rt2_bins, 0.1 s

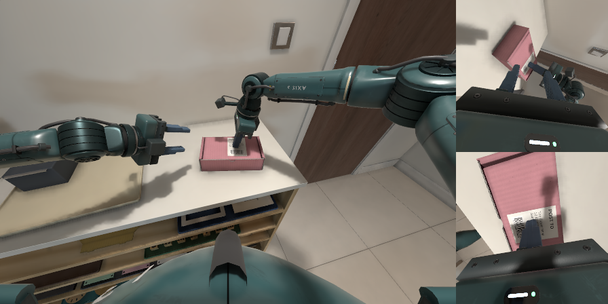R 539 -28 73, 2 22 -97, 100 3 3, 0. L 462 130 154, 63 -60 -49, 34 -34 87, 50. Base. Head 0 43. Camera 111 0 433, 73 0 -68, 0 -100 0

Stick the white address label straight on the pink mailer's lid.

0 127 128 132 128 128 128 255 128 128 128 128 128 128 140 128 128 128 128 128
